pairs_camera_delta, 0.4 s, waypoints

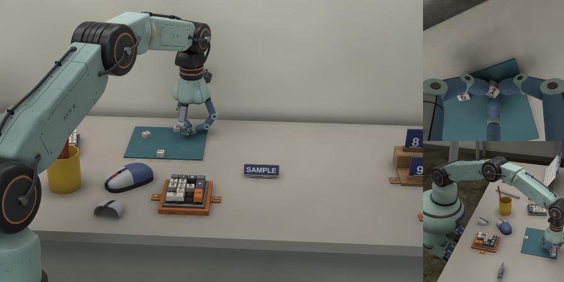R -50 -25 1796, 0 89 45, 57 37 -73, 16, tips 0 -15 133, 14 8 134, -14 9 133. Base. Camera 1592, 0 -89 -45

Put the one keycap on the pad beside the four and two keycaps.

position x=+0 y=-10 z=-6 rotation rx=+0.5 ry=-0.4 rz=-0.3 grip=-1 thumb thumb_x=+0 thumb_y=-1 thumb_z=-1 index index_x=-1 index_y=-1 index_z=-2 middle middle_x=+1 middle_y=+0 middle_z=-1 | base forward=+0 left=+0 turn_left=+0.0
